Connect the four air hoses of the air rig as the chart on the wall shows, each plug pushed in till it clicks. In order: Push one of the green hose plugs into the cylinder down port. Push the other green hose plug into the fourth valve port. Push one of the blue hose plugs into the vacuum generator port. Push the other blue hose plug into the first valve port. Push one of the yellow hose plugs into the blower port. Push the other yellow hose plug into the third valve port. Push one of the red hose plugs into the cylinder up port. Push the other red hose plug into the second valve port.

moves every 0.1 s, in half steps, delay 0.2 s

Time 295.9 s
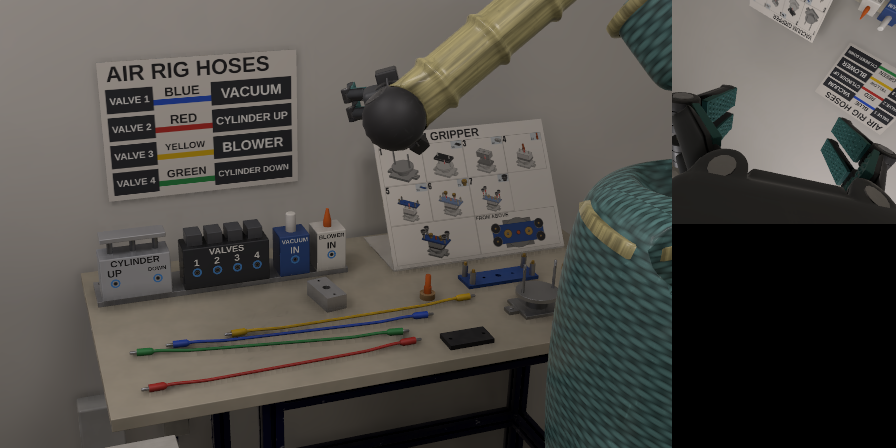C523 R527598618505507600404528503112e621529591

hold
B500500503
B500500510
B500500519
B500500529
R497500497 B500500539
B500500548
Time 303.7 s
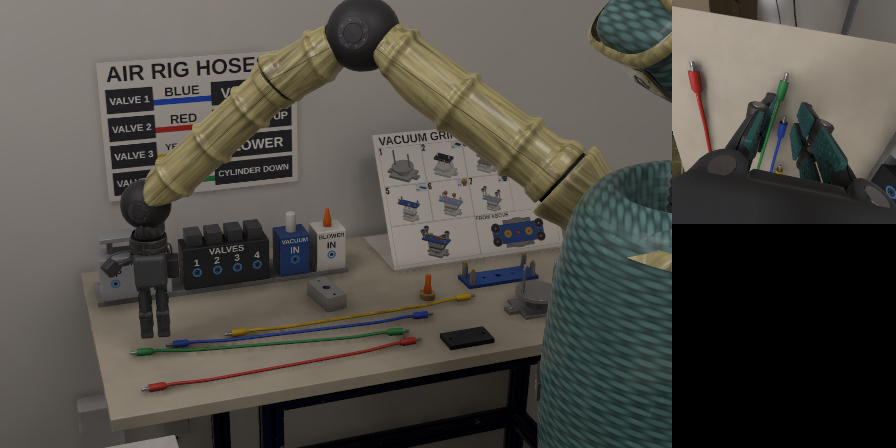C523 R422710629500600500483500599030e515575617

R488518487
R487528485
R489530488
R495526491
R496520496
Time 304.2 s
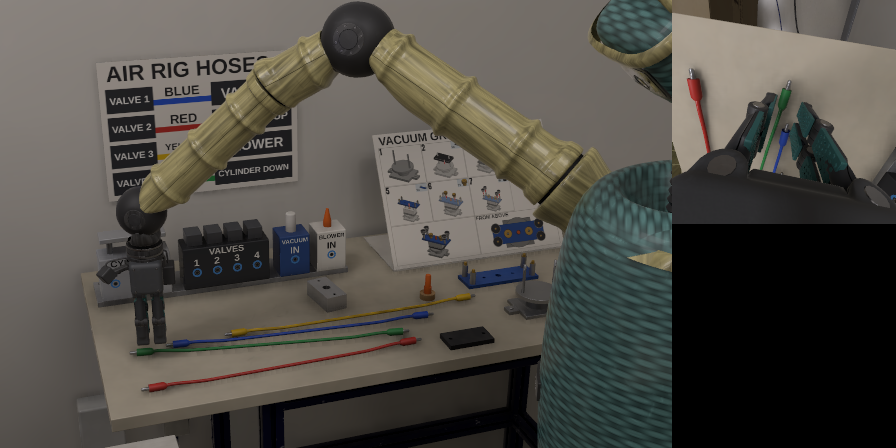C523 R420714627500600500483500599030e511580615

hold
hold
R500498497
hold
hold
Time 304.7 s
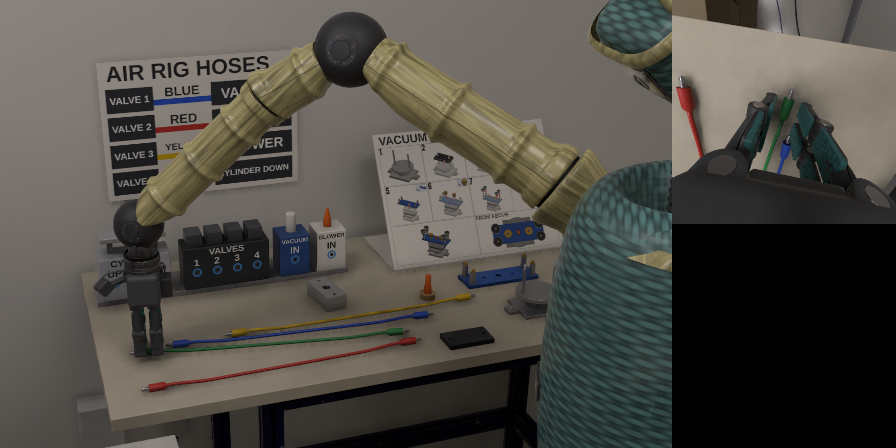C523 R420718626500600500483500599030e510581615

R501500501
R501502501
R500506500
R500508500
R501508499
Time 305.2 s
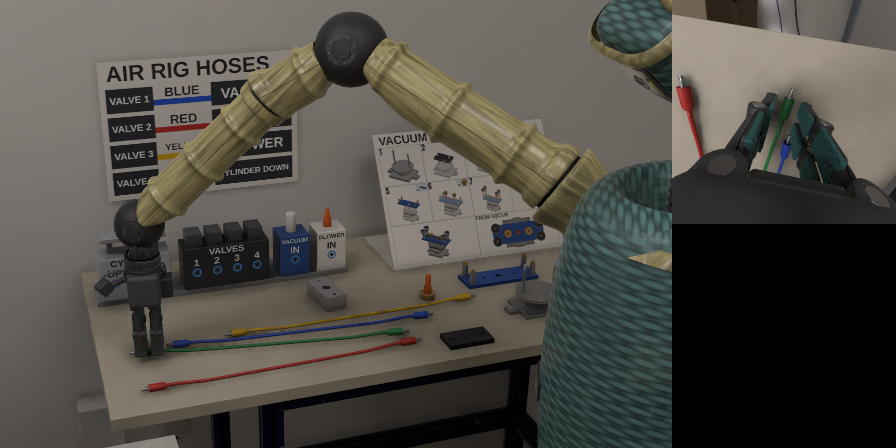C523 R420718626500600500483500599030e510582615

R506506500
R508504501
R508502501
R508504501
R508506501
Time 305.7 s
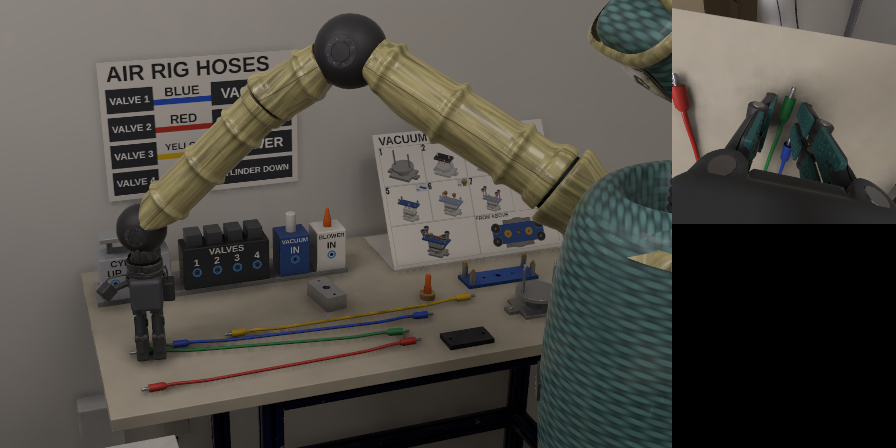C523 R421720626500600500483500599030e510582615

R503506500
R500500500
hold
hold
hold
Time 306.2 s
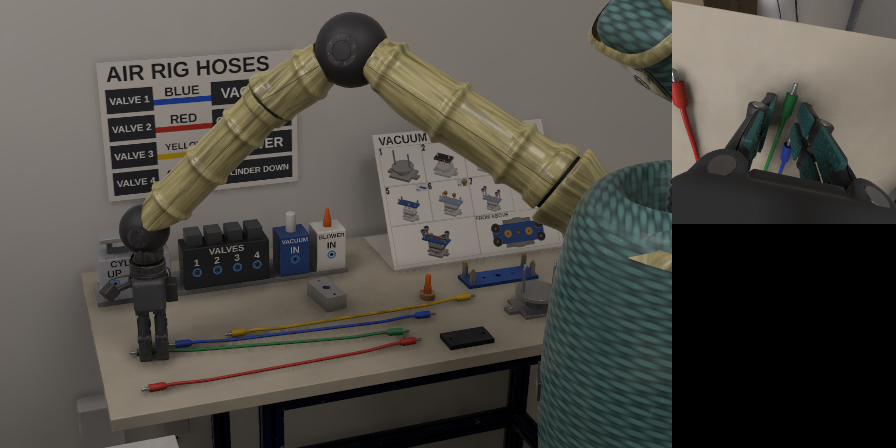C523 R422720627500600500483500599030e510582615

hold
hold
R500502497501500499470
R502502496
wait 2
R500502500
hold
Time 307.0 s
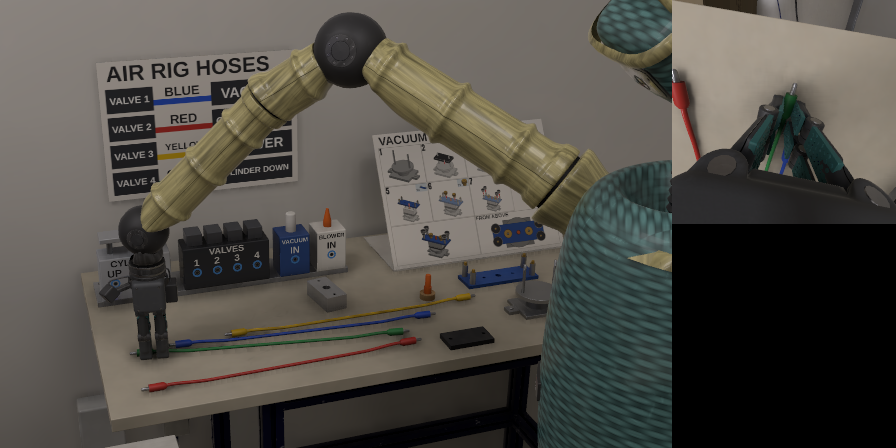C523 R422720626500600500483500599012e510582615

hold
R496478501
R488452505500502503500
R474424515502508511500
R463410528503514516500
R468410542503528516500
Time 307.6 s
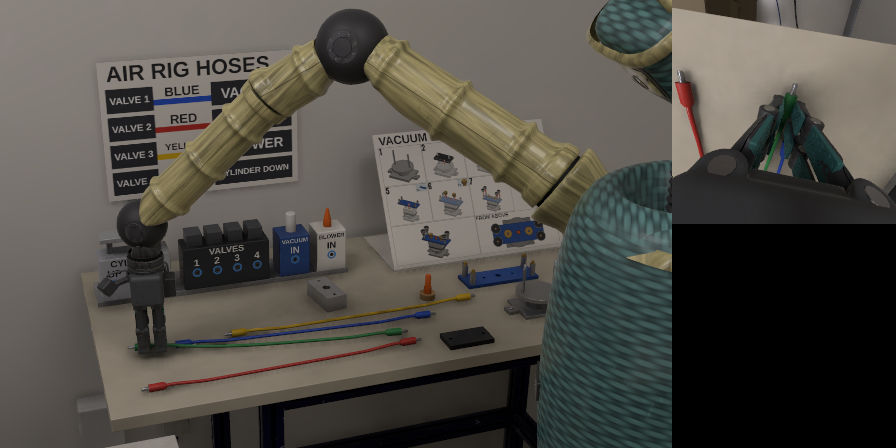C523 R420714627498600500484499599012e513577614

R481420554502540514500
R498430561501550513500
R512438564498556510500
R518456562496558504500
R519476558492558499500
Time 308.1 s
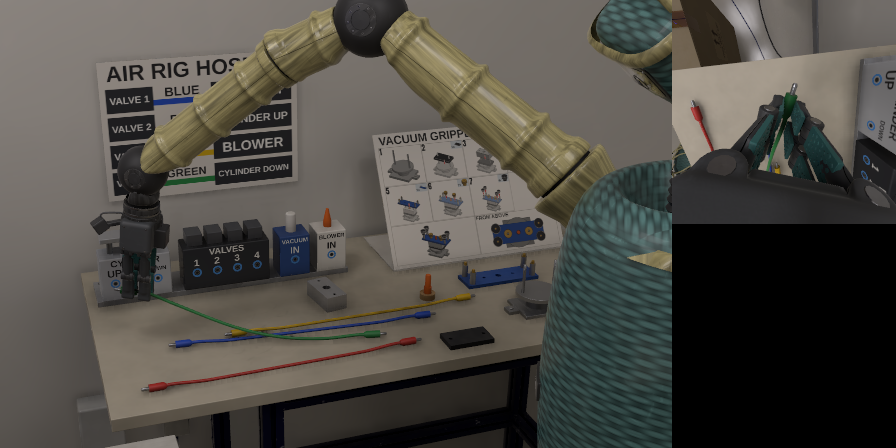C523 R415693641486599505519498598012e520566613

R514506552490558495500
R510530547491558490500
R503556546491558487500
R500572548491558487500
R504574547494556490500
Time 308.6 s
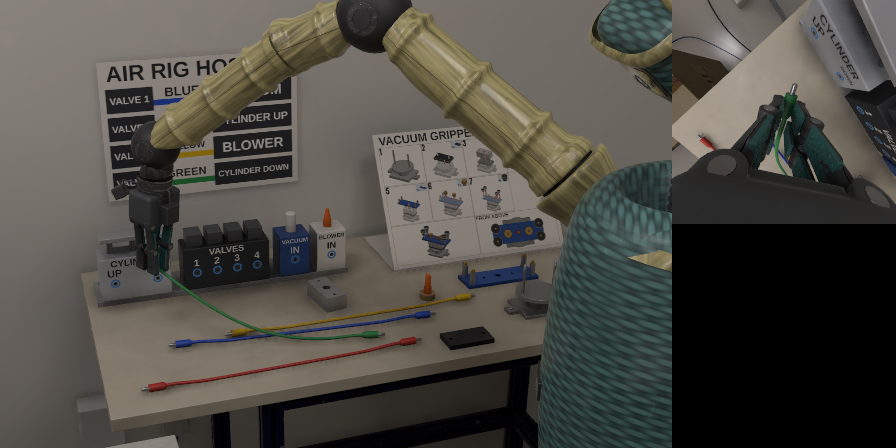C523 R419691654491600504563503578012e518569613

R507564542496554493500
R511544528500544497500
R510526515501530499500
R508512506500516500500
hold
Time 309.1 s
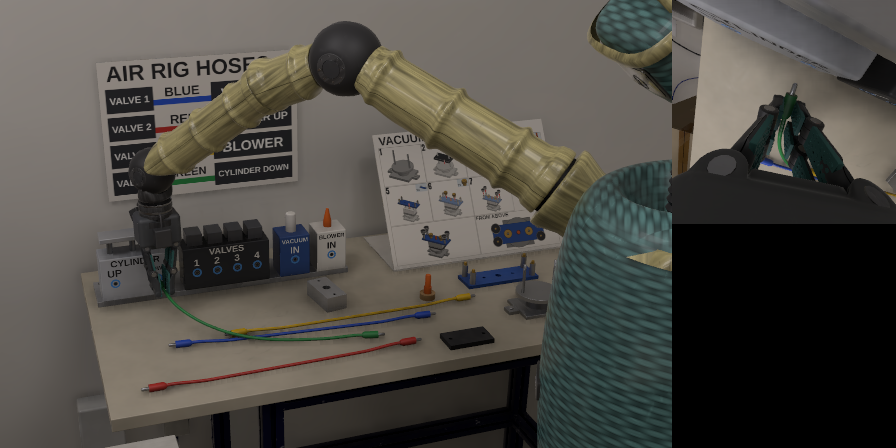C523 R420709666500600500593500536012e508586615

hold
hold
hold
hold
hold
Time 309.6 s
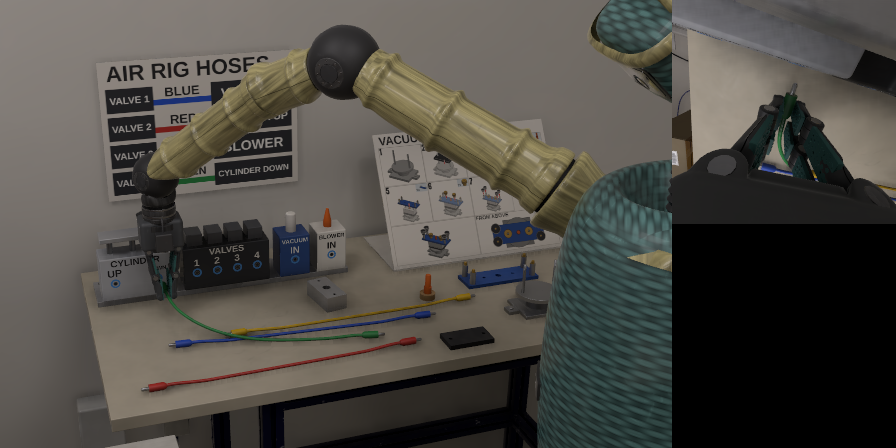C523 R421710666500600500595500532012e508586615

R500498497
R500496497
hold
hold
R500500500
R499500501
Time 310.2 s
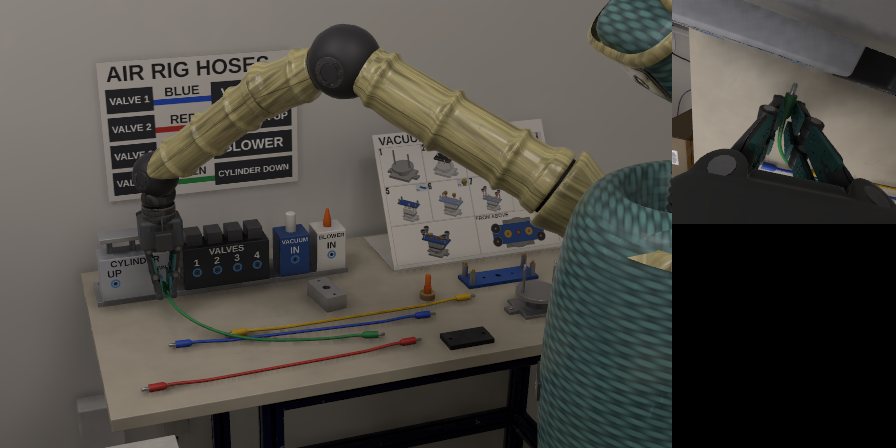C523 R421709666500600500595500532012e508586615

R495498507
R491498511
R489498515
R489500518
R493500519
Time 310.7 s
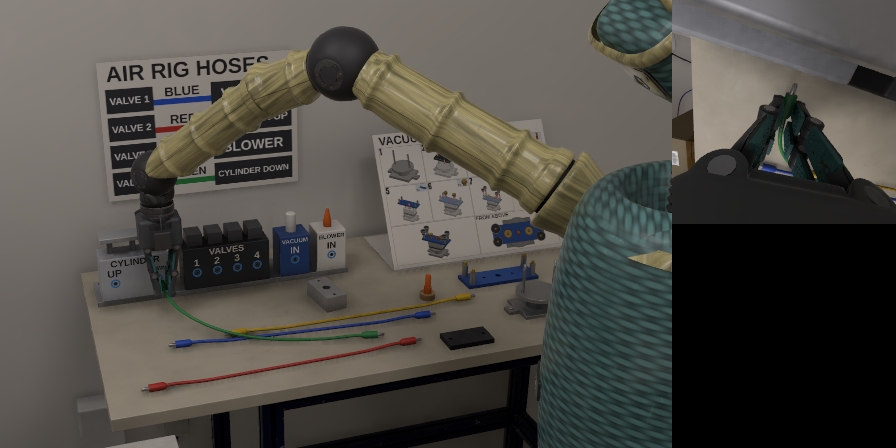C523 R419709668501600500595500532012e507588616

R495500518501500501500
hold
R498496504
hold
hold
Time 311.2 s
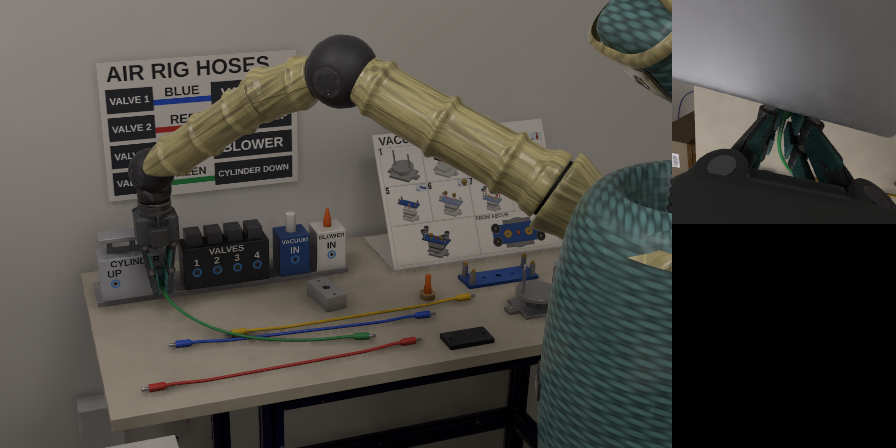C523 R418710671500600499595500532012e507591618

R497496508
R495498515
R495498518
R495498518
R495498518
hold
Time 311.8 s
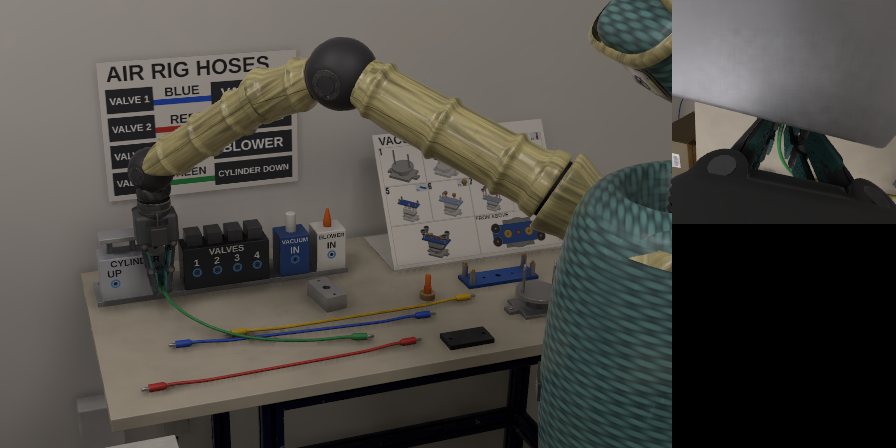C523 R417710672501600499595500532012e507593620

hold
hold
R498498504503500500518
R500498500
hold
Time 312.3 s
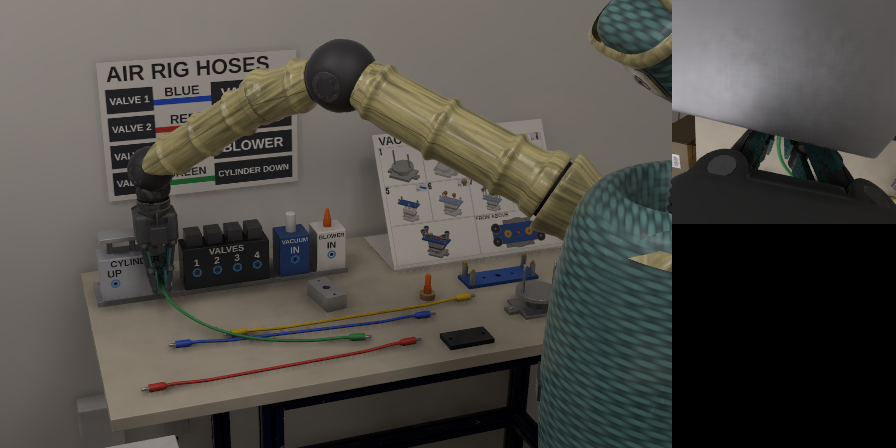C523 R417710673501600499595500532012e507593620

hold
hold
R500496494501502501500
R506482489502504506500
R512466481505510512500
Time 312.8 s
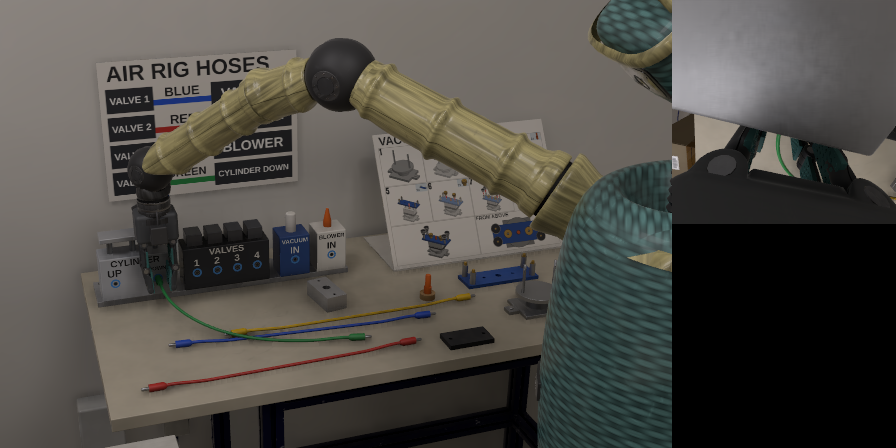C523 R417709673500600500595500531031e507592619

R529460463508520525500
R547468445511532536540
R565478434509542543500
R575486434506550543500
R589496437499556541500
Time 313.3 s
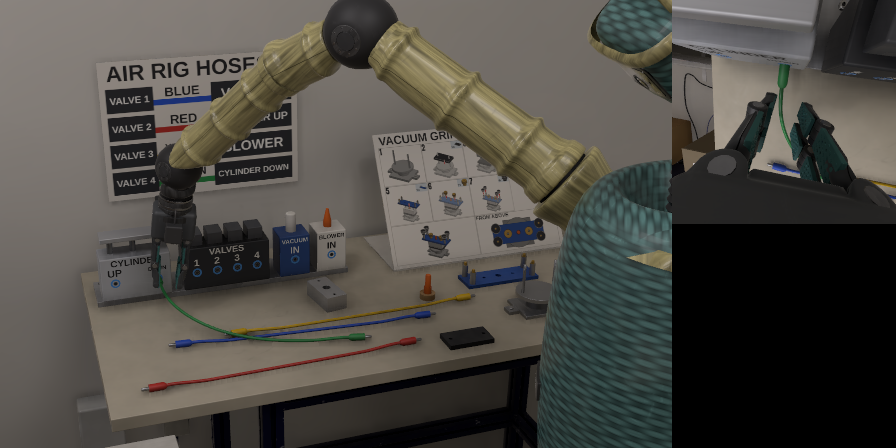C523 R426702663476596510597523510042e517567609

R600504441491560538500
R615508449483564532500
R623510458474566525500
R630514465469566517500
R632518471465566509500
